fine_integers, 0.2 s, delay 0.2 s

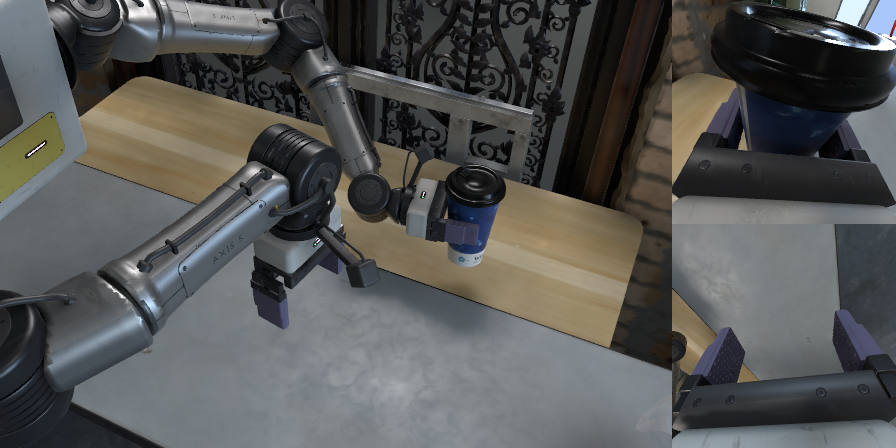R 516 24 285, 0 0 -100, -15 -99 0, 94. L 614 417 116, 99 17 0, 17 -99 0, 71. Base. Camera 824 -482 919, -34 66 -67, 89 45 -1
51645,2436,28540,31318,-2349,-22,9369,61385,41651,11627,-21300,-1837,-21341,7129,0,0,0

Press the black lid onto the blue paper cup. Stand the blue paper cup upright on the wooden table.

51704,2447,28559,31315,-2347,-15,9369,62776,47675,8484,-20698,-2851,-20779,6802,2,-15,0
